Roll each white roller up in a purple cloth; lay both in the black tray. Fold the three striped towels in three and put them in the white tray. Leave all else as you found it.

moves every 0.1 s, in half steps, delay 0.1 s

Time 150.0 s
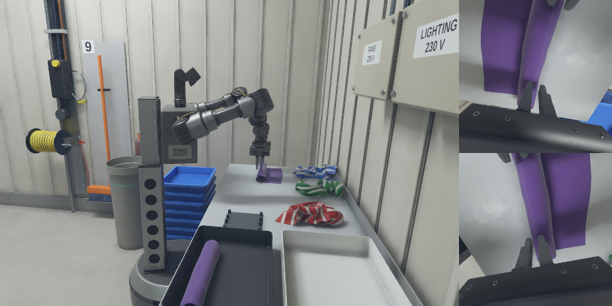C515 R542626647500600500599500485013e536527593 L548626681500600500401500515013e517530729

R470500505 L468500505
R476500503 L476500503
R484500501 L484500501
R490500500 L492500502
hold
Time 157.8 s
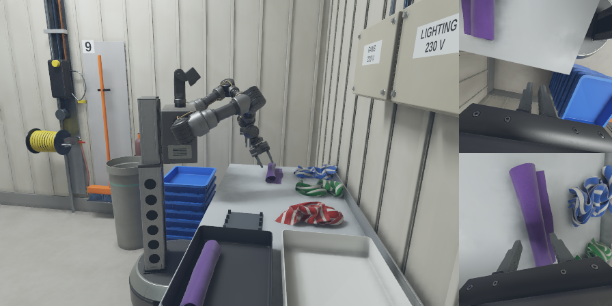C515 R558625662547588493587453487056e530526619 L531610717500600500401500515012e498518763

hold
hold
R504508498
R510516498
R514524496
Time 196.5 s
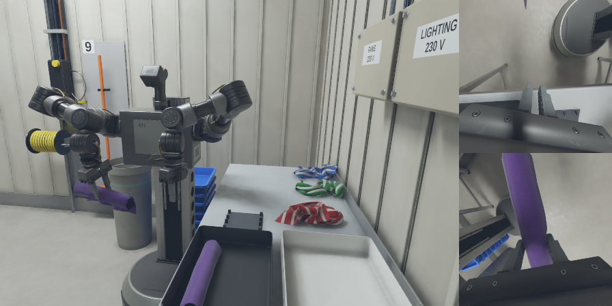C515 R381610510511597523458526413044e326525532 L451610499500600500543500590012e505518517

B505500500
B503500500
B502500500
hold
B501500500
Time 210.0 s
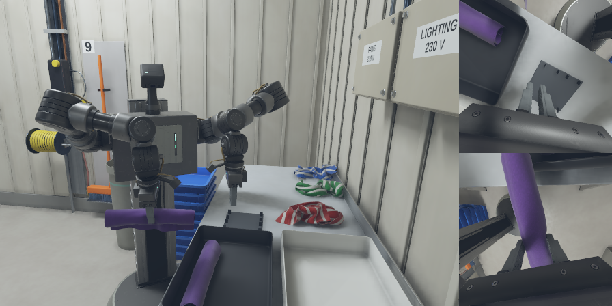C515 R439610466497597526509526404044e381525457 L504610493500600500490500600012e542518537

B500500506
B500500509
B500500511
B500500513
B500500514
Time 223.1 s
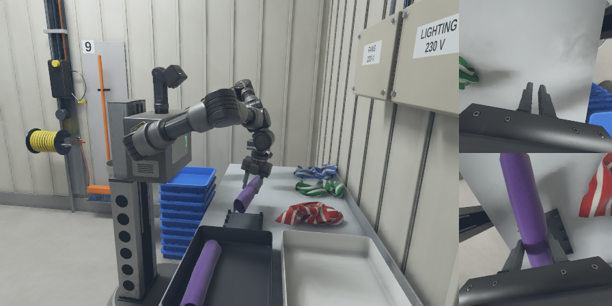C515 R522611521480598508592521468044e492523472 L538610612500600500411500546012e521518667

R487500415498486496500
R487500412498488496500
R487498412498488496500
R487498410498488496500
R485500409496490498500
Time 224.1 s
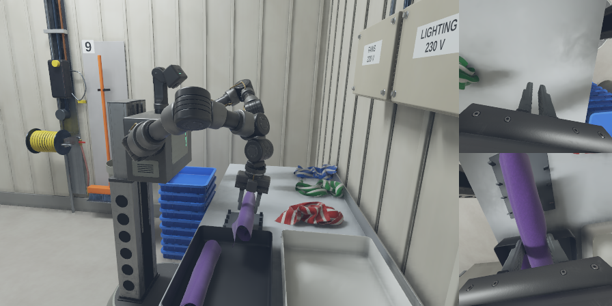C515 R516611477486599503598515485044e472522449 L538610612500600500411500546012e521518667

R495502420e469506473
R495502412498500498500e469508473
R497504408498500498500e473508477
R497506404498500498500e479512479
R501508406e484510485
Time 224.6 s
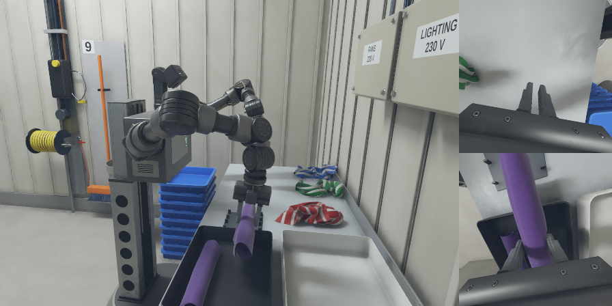C515 R515613455488599502598513485044e465525443 L538610612500600500411500546012e521518667

R503508410498500498500e492510490
R503510414e496514492
R503510422498500498500e500514494
R504512432e508512500
R504510450
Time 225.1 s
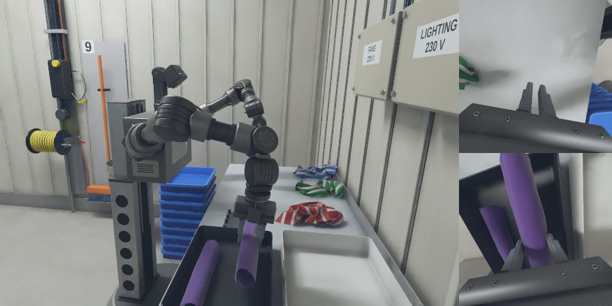C515 R515615433489599502598511485044e465528441 L538610612500600500411500546012e521518667

R501512466 L500500502
R499516480e502522492
R496520488500500502500e504526492
R494526494502500504500
R494528496502500506500
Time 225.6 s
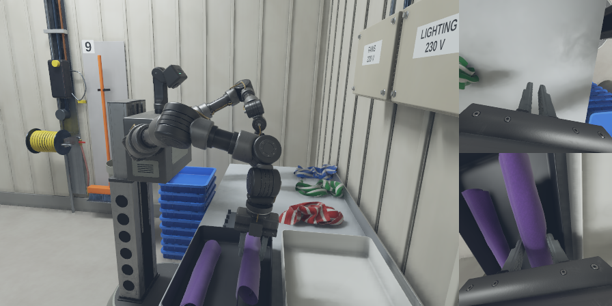C515 R515620425488599502598512485044e467533440 L538610612500600500411500546012e521518667

R492528498500500508500
R490526500500500508500
R488522502502500508500
R486520504502500510500
R484516503502500510500
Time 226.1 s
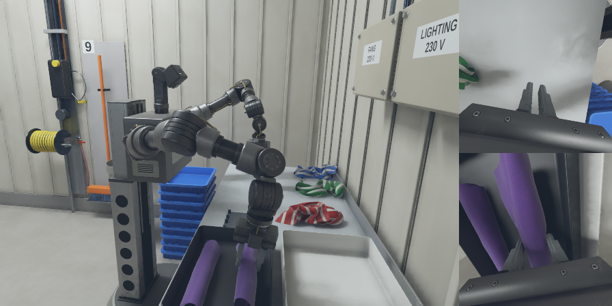C515 R513627425481598503597519486044e471538441 L538610612500600500411500546012e521518667

R484514503502500510500
R482510503502500510500
R482508503502500510500
R482506503502500508500
R482506503500500508500
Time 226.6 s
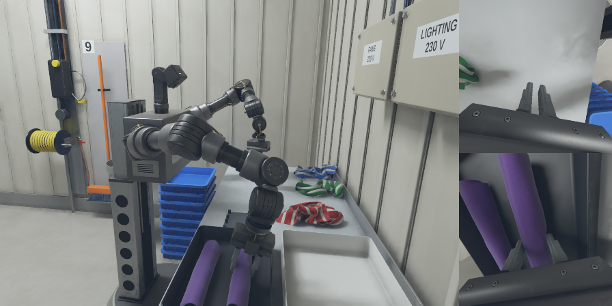C515 R508631426473596505595528486044e474540443 L538610612500600500411500546012e521518667

R482504503500500508500
R480504503502500508500
R482502503502500508500
R482504503502500506500
R484502503502500506500
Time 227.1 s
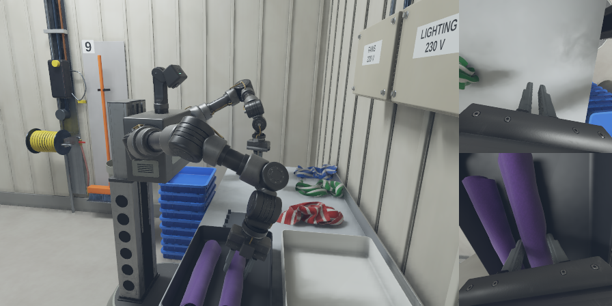C515 R504632426466594505593534486044e475541443 L538610612500600500411500546012e521518667

R484502503
R490500502500500504500
R492498502
R496498502500500502500
hold
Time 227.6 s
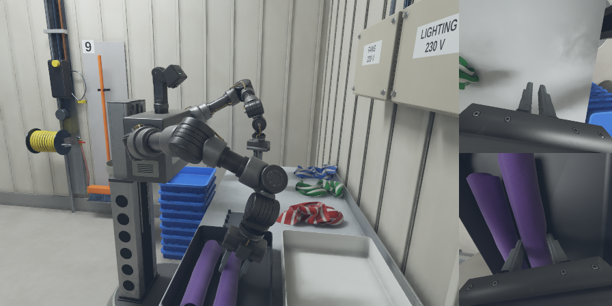C515 R501633427463593506592537486044e474542443 L538610612500600500411500546012e521518667

hold
R498498500
R498500500500500500510
R500500500
hold
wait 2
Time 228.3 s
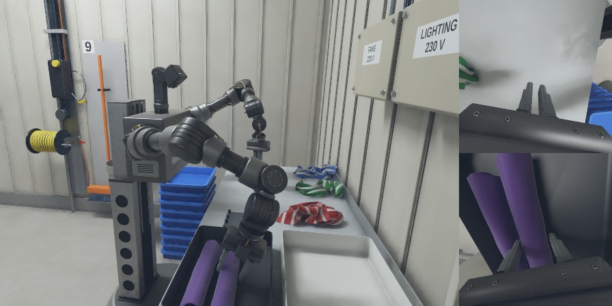C515 R501633427463593506592537486054e475542443 L538610612500600500411500546012e521518667

hold
hold
hold
R502494500500500498500
R504486500
R508476500498500494500
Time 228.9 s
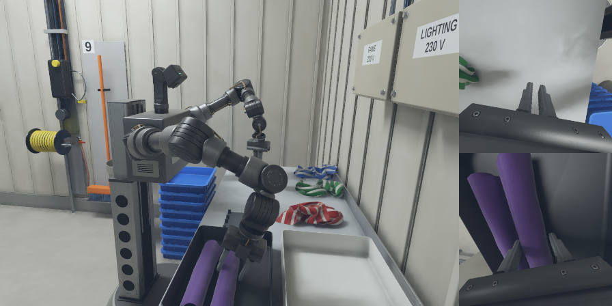C515 R501632427464593506592537486054e474541443 L538610612500600500411500546012e521518667

R510470500498500492500
R510464498498500490500
R510464498498500490500
R512466502498498486500
R512468506498498486500
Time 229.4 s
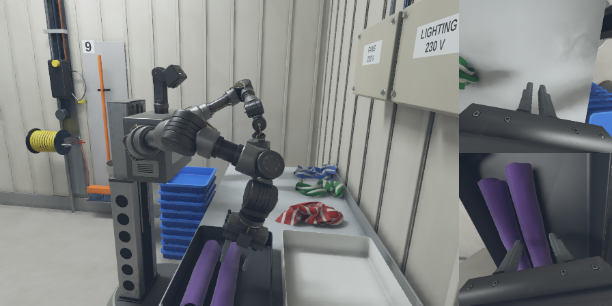C515 R504624427472596504595528486054e468535440 L538610612500600500411500546012e521518667

R506480504
hold
R500500500500500500500
hold
hold
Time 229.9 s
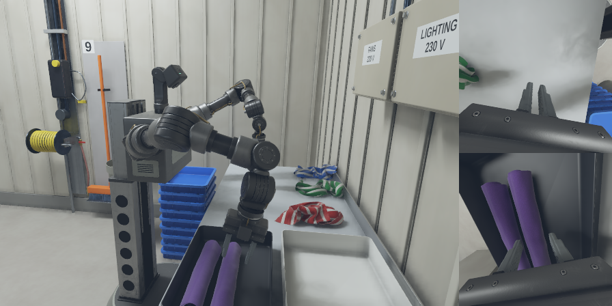C515 R505621427476597504596524487054e465533439 L538610612500600500411500546012e521518667

R504484508498498492494 L500498498500500500523
R509470518499494484500 L502498494498502500500
R513462526499492480500 L506498490496504498500
R515468531499490482494 L510498488494504498500
R519476533499490484500 L515498482494506496500
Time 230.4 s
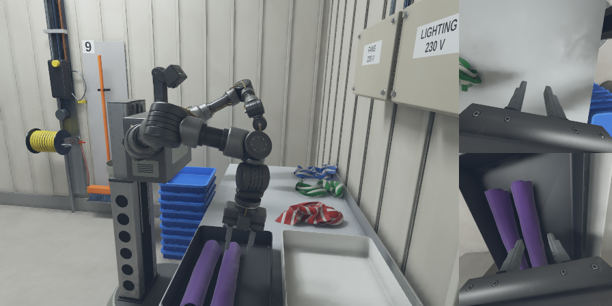C515 R507615432488599502599512491043e457530436 L539610610501600498412502548035e521518667

R519484533500490488494 L519500479492508496500
R519492535500490494500 L521498473492510496500
R519498537500488496500e512490510 L523496469490510496500
R521500541502486498500e516490513 L525496465488510494500
R522500547502484498500e520492513 L529498463486512492500
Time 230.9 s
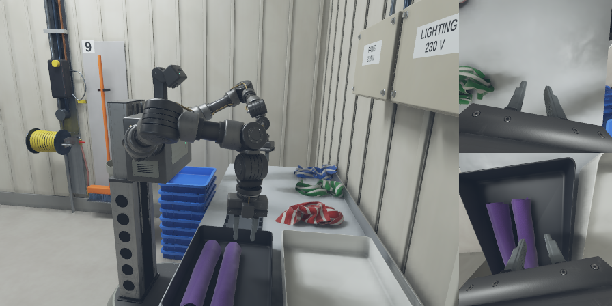C515 R512613441494600501600506502037e457528437 L544609603504599490416509554035e522520666

R526500553502480498500e524492515 L531498461486512492500
R528500557500478496500 L531496457486514492500
R530500561500478498500 L534496455486514490500
R530500563500476498500 L536496453486514490500
R534502567502474498500 L538496455486512490500
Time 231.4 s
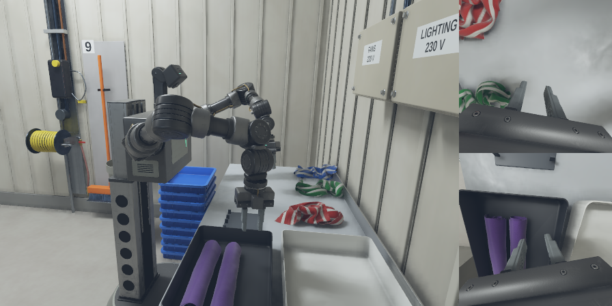C515 R519613456496600500598504521037e465526442 L553609592510597478425522562035e525523663

R536500571502472498500 L538494451484514487500
R533502573502472498500 L538496451484514485500
R533500575502472498500e541488539 L538496451484512485500
R533500575500472498500 L540494449484512487500e507512484
R533500575500470498500 L538494449484512487500
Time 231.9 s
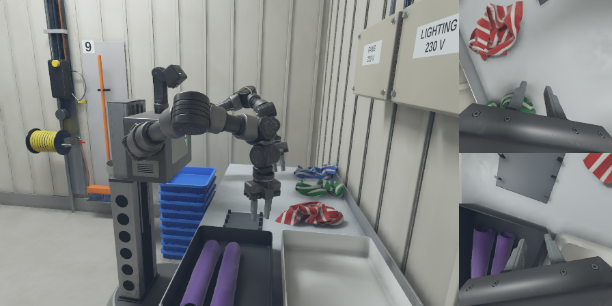C515 R528613475497600500590502544037e476523452 L563608580517592464436538566035e527527660

R533502573500470498500 L538496449486512486500
R534502571502472498500 L538496451486510486500
R534500571502472498500 L538496451486510486500
R532500571500472498500 L536496453486510486500
R530500571500472498500 L534494455488510486500
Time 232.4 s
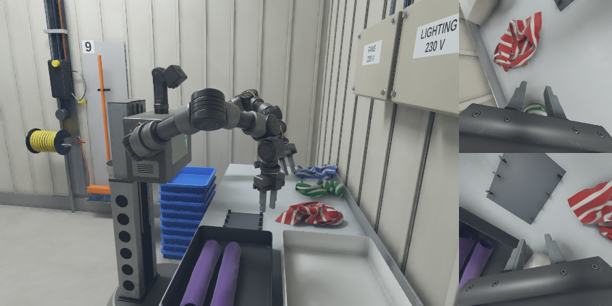C515 R536614493499600500575501566037e487523464 L573607567524584452448553567035e529532655

R530500567500474498500e534492553 L533496457488508486500
R528500563500474500500e532494553 L531496457488506486500
R526502559500476500500e528496551 L529496461490506488500
R524502555502478498500 L527496465492504488500
R522500551502480498500 L525496467492504490500
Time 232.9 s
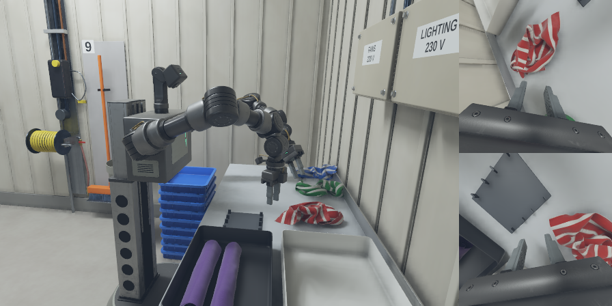C515 R543614509499600500559500581037e495522478 L581606557530577443459564565035e531536650

R519500543500482500500 L519498471492504492500
R517500539500484500500 L519496477492504492500
R515500533500488498500 L517498481494502492500
R511500526500490498500 L513498482496502494500
R507500518500494500500 L506498486498502496500
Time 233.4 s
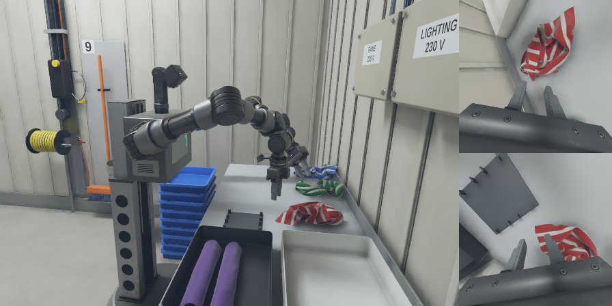C515 R548614519500600500548500588037e498523486 L586605551533572439465570562035e532539646

R504500510500496500500 L504498492
R502500506 L502500498498500498500
hold
hold
hold
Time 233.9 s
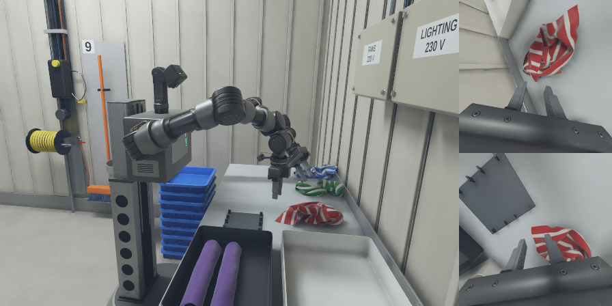C515 R548614520500600500546500589037e499523488 L586605550534570438466571562035e533540646

R500504498 L500502496500500500492
R502508498 L502508494498500500500
R504514498 L504514488496500498500
R504520500500502500500 L506520486494500496494
R506526500500504500500 L507524480492500496500
R506530498500504500500 L509528476492498496500
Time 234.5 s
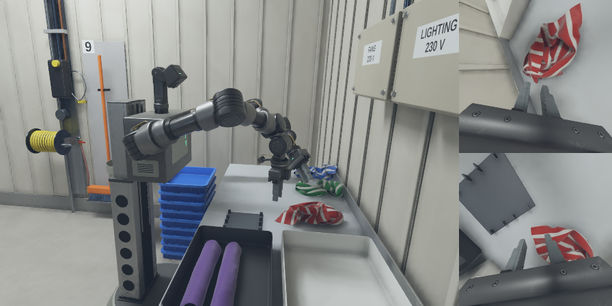C515 R549618520500600500547500588037e500526488 L587608547535568436468573560022e534545645

R508534498500504500500 L509532472492498496500e505532482
R508536498500504500500 L509534470490498496500e505536480
R508538498500504500500 L509534472490500496500e505540482
R508538498500504500500 L509536474492500496500e503538482
R508538500500504500500 L511532472492498494500
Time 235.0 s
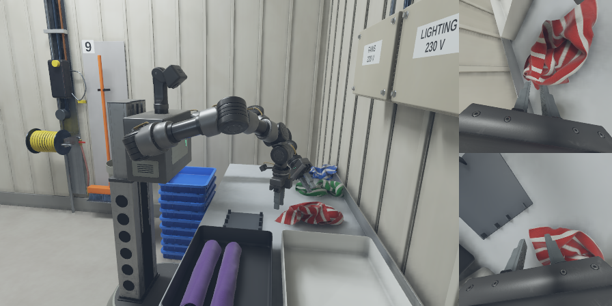C515 R551627520500600500550500586037e503532489 L590617540538562431470579554022e535554640

R506536498500504500500 L509530474494498496500
R504534498500504498500 L509524478494500498500
R504528498 L509518480496500498500
R504522500500502500500 L507516484
R504518500 L507512484
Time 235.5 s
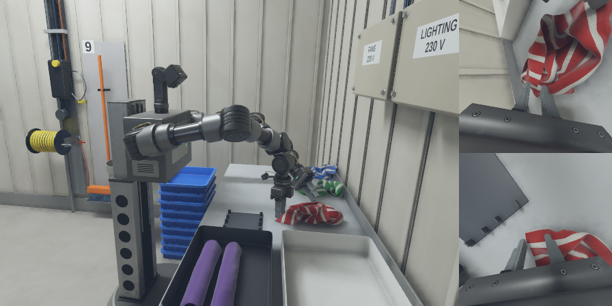C515 R552635519500600500553500585037e505538489 L593623534540557429472582550022e535561634

R502512500 L506512486
R500510500 L506510486
R500508500 L506510486
R498508500 L506508486
R500506500 L506510488
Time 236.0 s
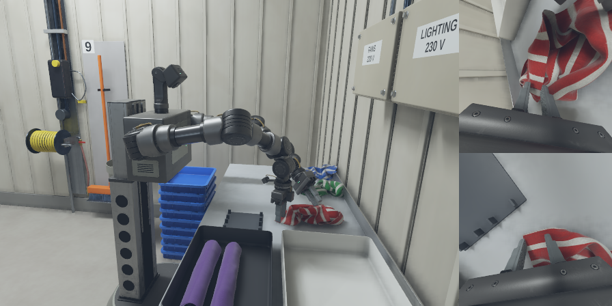C515 R553638519500600500553500585037e506540489 L594626531540557429472582550022e534564629

R500504500e500512494 L506508490
R500504500500500500497e500512494 L504506492
R500504500500500500496e500508496 L506504494
R500504500500500500508 L504504494
L502504496
